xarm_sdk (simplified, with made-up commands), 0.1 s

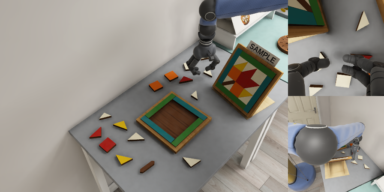R 803 -435 53, -1 0 -100, 52 85 -1, 30, tips 0 -27 159, 15 25 160, -15 26 160. Base. Camera 203 460 1045, 52 -43 -74, -68 -73 -6
arm.set_servo_cartesian([803.3, -435.0, 53.1, -179.5, -0.3, 148.4])
arm.set_gripper_position(166)
arm.move_thumb(0.0, -26.8, 158.5)
arm.move_index(15.2, 25.4, 160.1)
arm.move_middle(-15.2, 25.7, 160.4)
base.move(0.0, 0.0, 0.0)

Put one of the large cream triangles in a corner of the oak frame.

arm.set_servo_cartesian([805.9, -472.9, 43.0, -179.5, 0.1, 143.1])
arm.set_gripper_position(167)
arm.move_thumb(0.0, -27.0, 158.6)
arm.move_index(15.2, 25.9, 160.0)
arm.move_middle(-15.2, 25.8, 160.3)
base.move(0.0, -0.1, 0.0)
